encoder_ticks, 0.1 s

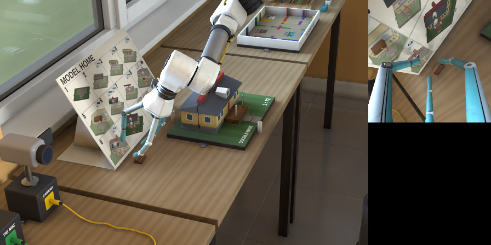R joints 51 41 -81 86 30 -73 -83, 676 -329 849, 38 -32 -87, -67 55 -50, 58, tips 0 -35 199, 31 18 199, -31 18 199. Torso joints 498. Base. Camera 1108 1122 1750, -33 -81 -48, -92 40 -4
2630,2509,1132,3024,2386,1214,1098,58,0,-35,199,31,18,199,-31,18,199,498,0,0,2048

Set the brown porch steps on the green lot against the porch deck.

2627,2504,1130,3012,2384,1222,1098,59,0,-35,199,31,18,199,-31,19,199,498,0,0,2048
